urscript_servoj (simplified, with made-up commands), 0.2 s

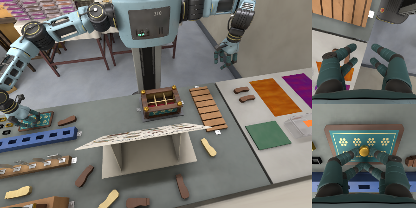R joints 57 83 -73 57 96 -75 -117, 374 -664 28, 0 0 -100, 1 100 0, 15, tips 19 -15 130, 19 16 131, -19 5 126, -19 -7 127. L joints 106 98 -95 137 -83 99 -127, 311 340 181, 0 0 -100, -97 -23 0, 31, tips 18 23 131, 19 -23 131, -19 -23 131, -19 23 131. Torso joints 665. Base. Camera 840 -119 691, -56 11 -82, 20 98 -1
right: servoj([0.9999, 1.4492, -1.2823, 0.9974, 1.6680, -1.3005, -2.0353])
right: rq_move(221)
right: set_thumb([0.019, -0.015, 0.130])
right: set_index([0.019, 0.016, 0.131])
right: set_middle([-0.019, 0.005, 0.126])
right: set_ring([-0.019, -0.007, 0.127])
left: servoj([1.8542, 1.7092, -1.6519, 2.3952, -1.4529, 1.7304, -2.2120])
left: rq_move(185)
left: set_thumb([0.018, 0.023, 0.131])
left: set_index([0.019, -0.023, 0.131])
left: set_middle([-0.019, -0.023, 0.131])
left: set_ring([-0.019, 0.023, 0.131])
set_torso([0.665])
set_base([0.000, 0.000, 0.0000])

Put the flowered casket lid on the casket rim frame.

right: servoj([1.0166, 1.4668, -1.2701, 1.0203, 1.6559, -1.3267, -2.0257])
right: rq_move(255)
right: set_thumb([0.019, 0.001, 0.123])
right: set_index([0.019, -0.008, 0.119])
right: set_middle([-0.019, -0.008, 0.119])
right: set_ring([-0.019, 0.006, 0.120])
left: servoj([1.8542, 1.7107, -1.6519, 2.3955, -1.4531, 1.7304, -2.2131])
left: set_thumb([0.019, 0.023, 0.131])
left: set_index([0.019, -0.024, 0.131])
left: set_ring([-0.019, 0.022, 0.130])
set_base([0.000, 0.000, 0.0001])
